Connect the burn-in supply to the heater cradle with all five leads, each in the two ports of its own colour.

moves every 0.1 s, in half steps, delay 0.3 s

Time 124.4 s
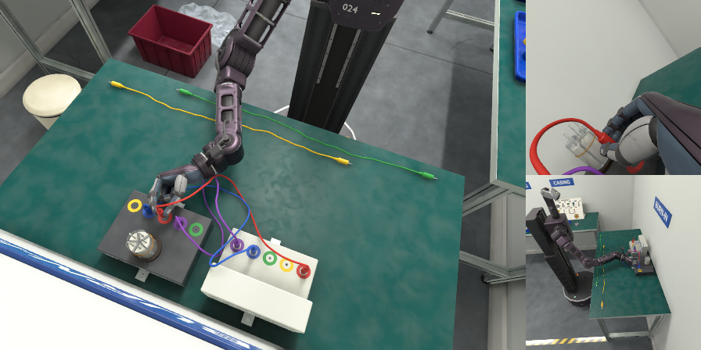C564 R454651304478511403403501522007t511529605i519549605m505549605r491536547l482535543e489645407

hold
R499500503
R496500506
R493500513e504508512
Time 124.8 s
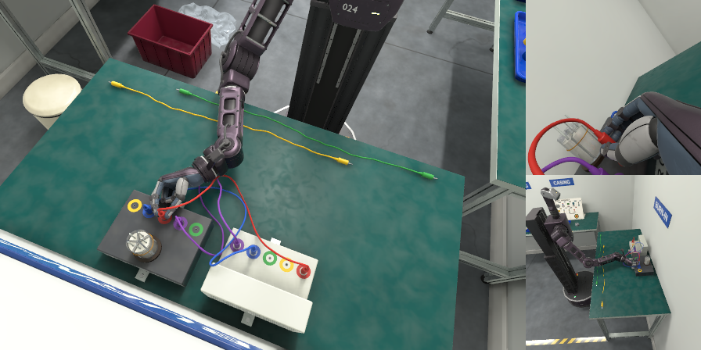C564 R454655304478511403403501523007t511529605i519549605m505549605r491536547l482535543e492647407

R492498515e506512513
R490498516e507512514
R490498516e504510512
R491498513e503506510
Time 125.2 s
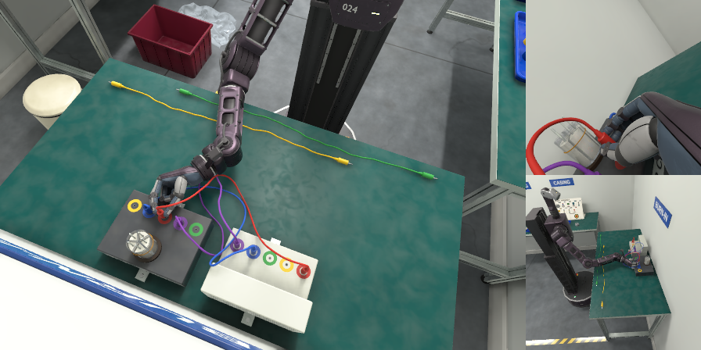C564 R453655306478512403403501522007t511529605i519549605m505549605r491536547l482535543e492648408

Re500504504
R502496499
R511496490
R512494485e520500481
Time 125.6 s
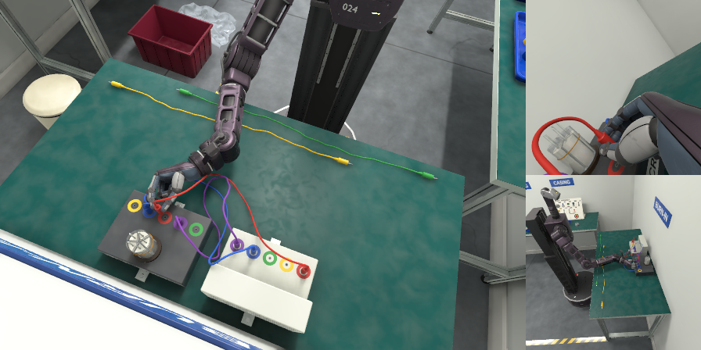C564 R451655308478512403403501522007t511529605i519548605m505548605r491536547l482535543e493650411

R512492485e524502481
R510492488e521504487
R506496495e514504493
R504500498e513506495
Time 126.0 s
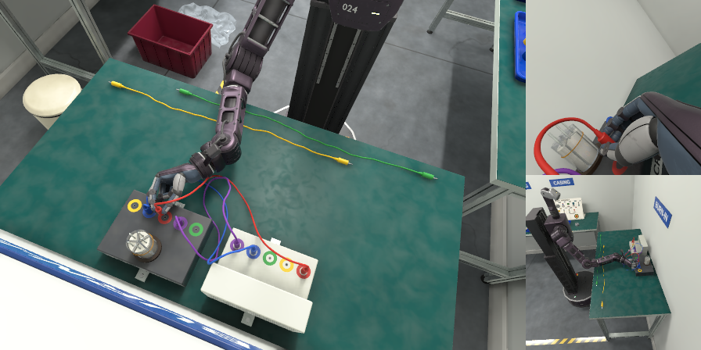C564 R452655306478511403403501523007t511529605i519549605m505549605r491536547l482535543e494650409

R503504501e514506497
R503506501e514506497
R503508501e514504497
R501508502e510504497
